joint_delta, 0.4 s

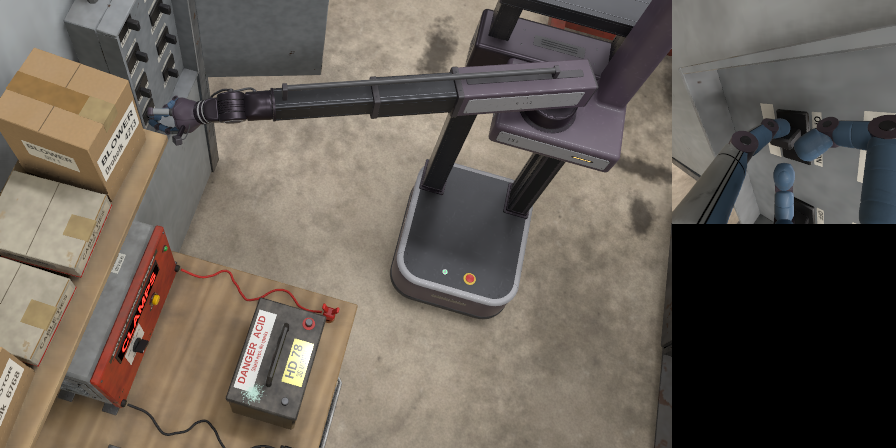R joints 67 191 227 -25 -34 70, 416 -1000 1179, 11 -86 -50, -60 -46 65, 10, tips 0 -2 147, 17 9 109, -16 9 108. Torso joints 822. Camera 1313 -395 2846, -41 -4 -91, -27 96 8

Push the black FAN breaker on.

R518495495501499498499t500503498i500500500m500500501 T499
